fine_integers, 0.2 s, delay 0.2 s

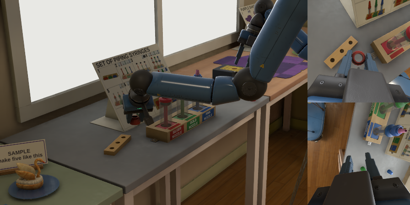R 467 -157 1078, 25 26 -93, 84 42 34, 34. L 615 323 974, 52 -41 -75, -62 -78 0, 34. Base. Camera -395 1478 1554, 59 -74 -33, -79 -62 -3
46693,-15677,107777,15556,25808,5417,3386,61514,32252,97391,25847,-9049,9746,3418,0,0,0

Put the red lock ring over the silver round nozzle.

46749,-15645,107756,15557,25810,5412,3386,61161,28666,104535,26658,-7758,9911,0,-25,-22,-1
